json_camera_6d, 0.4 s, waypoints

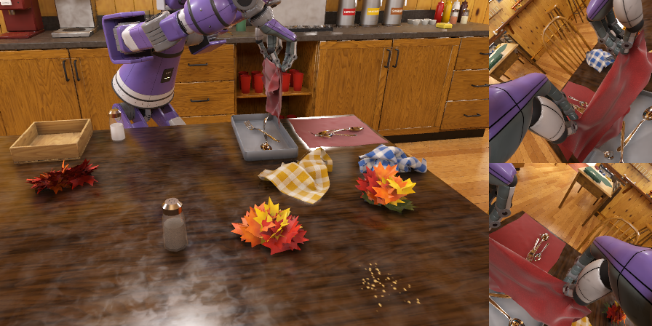R 103 -281 1106, 0 90 44, 98 -9 19, 0, tips 16 45 122, 20 57 126, 4 53 124, -12 50 122. L 75 -351 1251, 0 90 44, -95 -13 27, 0, tips 15 -45 121, 21 -57 125, 5 -55 124, -13 -54 122. Base. Camera 1258, 0 -90 -44
{"right": {"position": [0.103, -0.281, 1.106], "rotation": [-0.215, -0.431, 0.877, 0.977, -0.093, 0.194], "gripper": 0.000, "thumb": [0.016, 0.045, 0.122], "index": [0.020, 0.057, 0.126], "middle": [0.004, 0.053, 0.124], "ring": [-0.012, 0.050, 0.122]}, "left": {"position": [0.075, -0.351, 1.251], "rotation": [-0.298, 0.420, -0.857, -0.955, -0.133, 0.267], "gripper": 0.000, "thumb": [0.015, -0.045, 0.121], "index": [0.021, -0.057, 0.125], "middle": [0.005, -0.055, 0.124], "ring": [-0.013, -0.054, 0.122]}, "base": [0.000, 0.000, 0.000]}

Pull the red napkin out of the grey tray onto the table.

{"right": {"position": [0.103, -0.281, 1.106], "rotation": [-0.215, -0.430, 0.877, 0.977, -0.093, 0.194], "gripper": 0.000, "thumb": [0.018, 0.063, 0.114], "index": [0.020, 0.042, 0.120], "middle": [0.004, 0.047, 0.122], "ring": [-0.012, 0.051, 0.122]}, "left": {"position": [0.074, -0.351, 1.250], "rotation": [-0.297, 0.422, -0.857, -0.955, -0.133, 0.265], "gripper": 0.000, "thumb": [0.018, -0.061, 0.114], "index": [0.021, -0.045, 0.120], "middle": [0.004, -0.052, 0.122], "ring": [-0.013, -0.055, 0.121]}, "base": [0.000, 0.000, 0.000]}
